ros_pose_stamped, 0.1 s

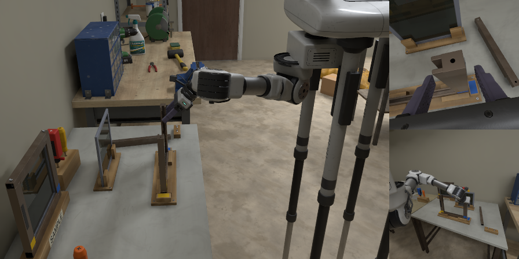R 689 -152 204, 71 0 -71, 0 -100 1, 64. Base. Camera 630 1258 852, -4 -89 -45, -100 5 -1
pose: {position: {x: 0.6891, y: -0.1523, z: 0.2041}, orientation: {x: 0.924, y: 0.003, z: 0.383, w: 0.002}}
gripper: {position: 0.0644}
base: {forward: 0.0000, left: 0.0000, turn_left: 0.000}

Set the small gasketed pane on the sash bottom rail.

pose: {position: {x: 0.6688, y: -0.1523, z: 0.2276}, orientation: {x: 0.926, y: -0.009, z: 0.378, w: 0.002}}
gripper: {position: 0.0454}
base: {forward: 0.0001, left: 0.0000, turn_left: 0.000}
